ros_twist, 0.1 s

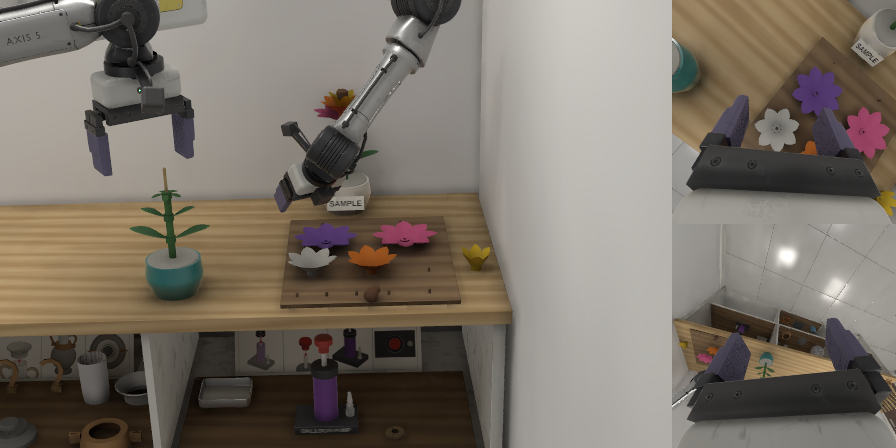R 505 -139 492, 0 0 -100, 0 -100 0, 94. L 9 346 166, -71 1 -71, 2 100 -1, 79. Base. Camera 1715 -580 927, -80 46 -39, 52 86 -3

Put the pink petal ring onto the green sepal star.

right_twist: {linear: {x: 0.000, y: 0.000, z: 0.000}, angular: {x: 0.00, y: 0.00, z: 0.00}}
right_gripper: {position: 0.094}
left_twist: {linear: {x: 0.043, y: 0.220, z: -0.074}, angular: {x: 0.07, y: -0.02, z: -0.16}}
left_gripper: {position: 0.079}
cmd_vel: {linear: {x: 0.000, y: 0.000}, angular: {z: 0.00}}
